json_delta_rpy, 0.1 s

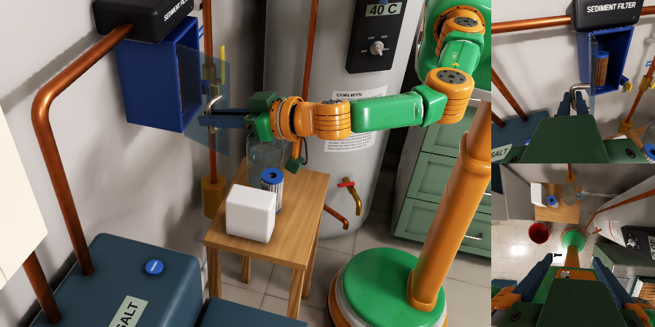R 227 19 1212, 0 0 -100, 0 -100 0, 80. L 474 485 1122, 94 -18 -30, -19 -98 -2, 10. Camera 217 1123 1593, 22 -74 -64, -96 -30 1

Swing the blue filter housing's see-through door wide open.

{"left": {"position": {"x": 1.3, "y": 1.4, "z": 0.0}, "grip": 0.00}}
